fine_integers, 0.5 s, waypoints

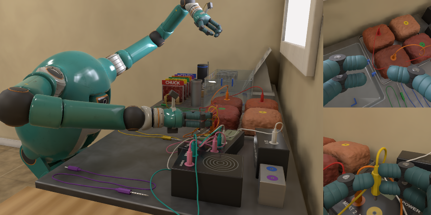R 673 -203 108, 88 47 -3, 47 -88 9, 3, tips 0 -12 129, 12 9 131, -12 9 131. L 598 289 349, 66 -35 -67, -47 -88 0, 22, tips 0 20 130, 12 -19 131, -12 -20 131. Base. Camera 803 -980 346, -34 91 -26, 94 34 -1
67302,-20339,10776,-19965,-5955,-19754,332,0,-1164,12903,1151,876,13069,-1151,879,13064,59764,28903,34943,26150,-6590,11718,2240,0,2014,12961,1152,-1917,13052,-1151,-1955,13088,0,0,0

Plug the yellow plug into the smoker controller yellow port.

67063,-20425,8794,-20146,-5981,-19573,0,0,678,11554,1152,-716,12061,-1151,-774,12018,59777,28897,34923,26151,-6592,11713,2193,0,2064,12943,1151,-1989,13072,-1151,-1918,13033,1,-21,0
